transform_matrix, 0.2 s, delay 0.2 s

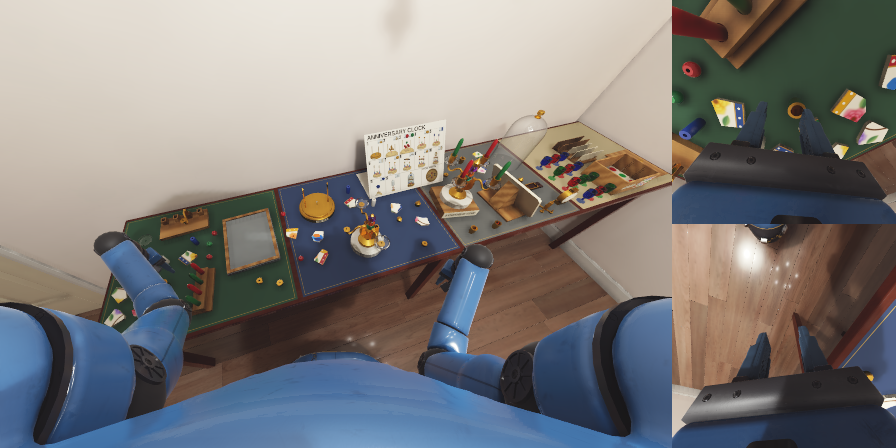R 394 -405 824, 0 0 -100, 66 75 0, 41. L 431 626 849, 0 0 -100, -80 60 0, 47. Base. Head -1 54. Camera 103 0 1622, 58 -1 -81, -1 -100 0
right matrix: -0.752 0.659 0.001 0.394 0.659 0.752 0.000 -0.405 -0.001 0.001 -1.000 0.824; gripper: 0.041
left matrix: -0.596 -0.803 0.001 0.431 -0.803 0.596 -0.005 0.626 0.003 -0.004 -1.000 0.849; gripper: 0.047
base: 0.000 0.000 0.000
head: -0.010 0.950

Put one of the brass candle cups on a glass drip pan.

right matrix: -0.752 0.659 0.000 0.394 0.659 0.752 0.000 -0.406 -0.001 0.000 -1.000 0.824
left matrix: -0.553 -0.833 0.001 0.416 -0.833 0.553 -0.005 0.641 0.003 -0.004 -1.000 0.845
